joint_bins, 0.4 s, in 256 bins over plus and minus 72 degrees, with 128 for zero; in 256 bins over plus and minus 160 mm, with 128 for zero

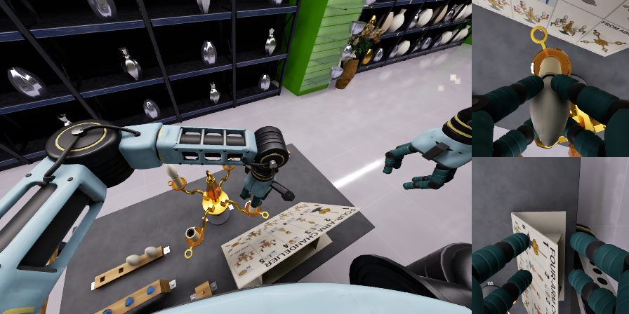R joints 79 116 -64 124 -77 100 -6, 275 -469 400, 0 0 -100, -96 -27 0, 33, tips 18 -25 131, 19 24 131, -19 24 131, -19 -24 131. L joints 91 -5 -96 93 -90 85 -135, 337 -115 280, 2 2 -100, -61 79 0, 5, tips 20 8 129, 19 -13 130, -19 -9 129, -19 10 131. Torso joints 820. Base. Head -10 50. Camera 129 -15 736, 63 -11 -77, -17 -98 0

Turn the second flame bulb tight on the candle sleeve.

128 128 128 128 128 128 128 76 128 128 128 128 128 128 128 128 128 128 128 128 128 128 128 128 128 128 120 0 128 128 128 128 128 128 128 128 128 128 128 128 128 128 128 128 128 128
